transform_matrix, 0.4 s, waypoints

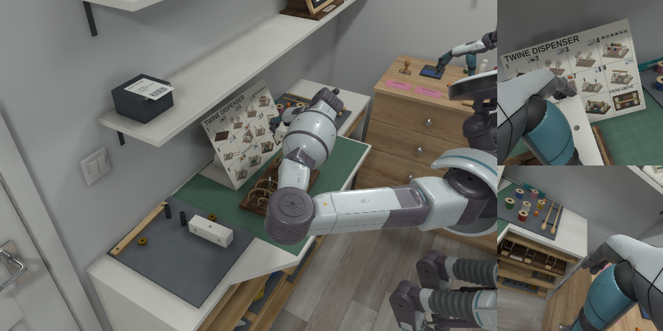R 433 -508 290, 0 0 -100, 100 0 0, 119, tips 21 -14 152, 30 130 154, 6 130 155. L 699 185 199, 13 -27 -96, -94 -34 -4, 119, tips 22 26 145, 30 -140 147, 6 -140 149. Base. Camera -72 1154 1034, 57 -53 -63, -69 -72 -1
right matrix: -0.001 1.000 0.002 0.433 1.000 0.001 0.004 -0.508 0.004 0.002 -1.000 0.290; gripper: 0.119; thumb: 0.021 -0.014 0.152; index: 0.030 0.130 0.154; middle: 0.006 0.130 0.155
left matrix: 0.313 -0.941 0.131 0.699 -0.903 -0.337 -0.265 0.185 0.294 -0.036 -0.955 0.199; gripper: 0.119; thumb: 0.022 0.026 0.145; index: 0.030 -0.140 0.147; middle: 0.006 -0.140 0.149
base: 0.000 0.000 0.000

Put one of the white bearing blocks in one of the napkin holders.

right matrix: -0.001 1.000 0.002 0.432 1.000 0.001 0.004 -0.508 0.004 0.002 -1.000 0.290
left matrix: 0.312 -0.941 0.131 0.699 -0.903 -0.337 -0.265 0.185 0.294 -0.035 -0.955 0.196; thumb: 0.020 0.022 0.146; index: 0.030 -0.125 0.152; middle: 0.007 -0.133 0.150
